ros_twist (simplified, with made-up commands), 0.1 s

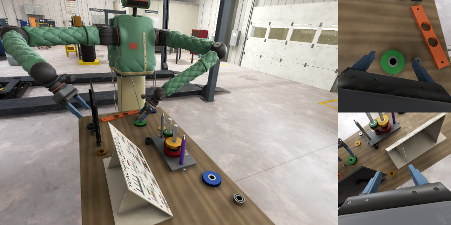R 812 -449 1031, 22 58 -79, 93 -37 0, 74. L 546 -106 819, -17 -59 -79, -96 27 0, 102. Base. Camera 1626 -422 1395, -81 40 -43, 41 91 6

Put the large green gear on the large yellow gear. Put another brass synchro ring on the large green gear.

right_twist: {linear: {x: -0.001, y: 0.008, z: -0.123}, angular: {x: -0.03, y: -0.07, z: 0.72}}
right_gripper: {position: 0.074}
left_twist: {linear: {x: 0.001, y: 0.000, z: -0.014}, angular: {x: 0.00, y: 0.00, z: 0.00}}
left_gripper: {position: 0.102}
cmd_vel: {linear: {x: 0.000, y: 0.000}, angular: {z: 0.00}}
